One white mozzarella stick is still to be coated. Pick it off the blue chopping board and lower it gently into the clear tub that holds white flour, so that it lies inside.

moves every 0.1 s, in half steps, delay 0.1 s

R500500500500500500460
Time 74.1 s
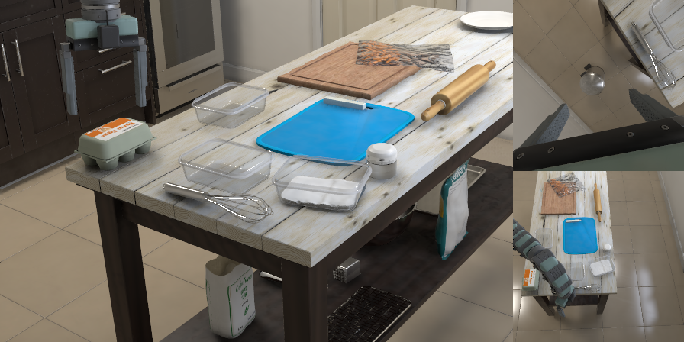C525 R429624576496599487589510545110e429554641

R506502502498496502460
R516506507496490508460
R535516519493480516500
R553524528489470522500
R565528536487462528460e589522581
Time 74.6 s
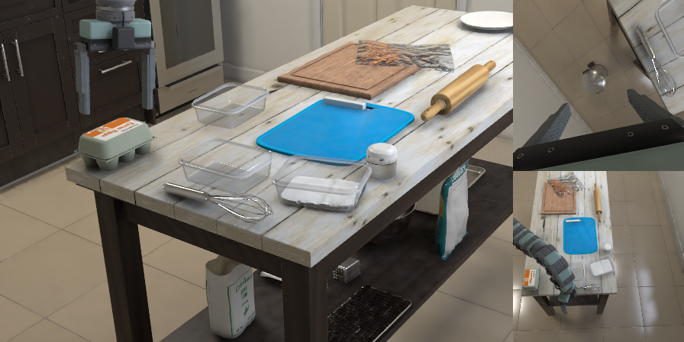C525 R436627580488597481580521556095e437563648

R571532540487458532460
R586528547489454532460
R574530546487456532460
R582528545487454530464
R580532549489454530500
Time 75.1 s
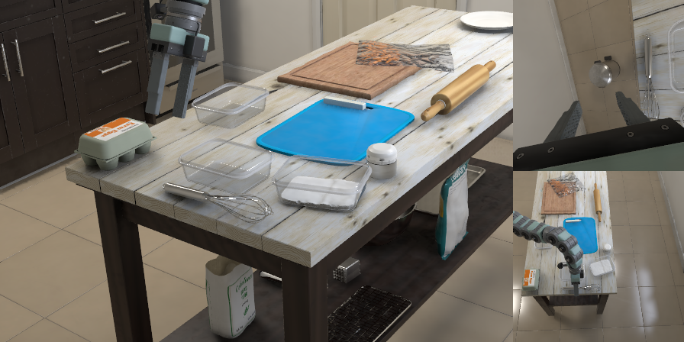C525 R457635591473589463543546578055e456577669

R580530551491456530500
R582532553493456528500e532564569
R582530553493454526500
R580530559493454526500
R578528561495452524500
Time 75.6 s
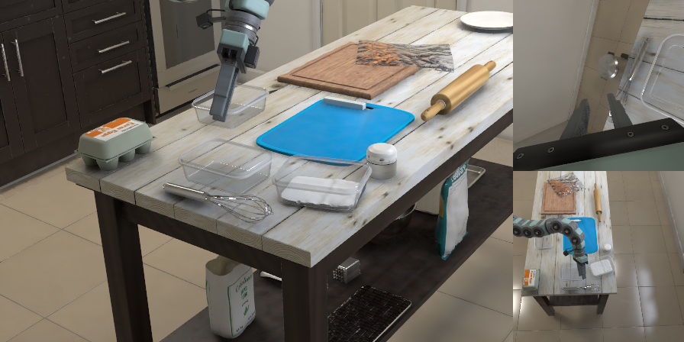C525 R478642605472578444495557582034e463595687

R580528563495452522500
R576530565495452522500
R574528570495452520500
R570528572497452520500
R569526574497450518500
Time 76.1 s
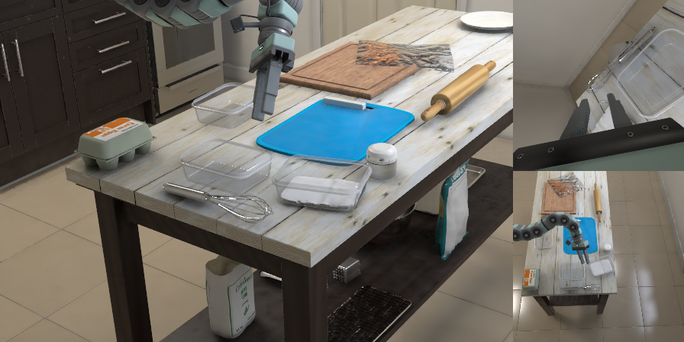C525 R499650624485571431449554567034e463610699

R569522578497450516500
R565524584497450516500
R563520586497448516500
R557518586497448516500e477520523
R555514590498448514500
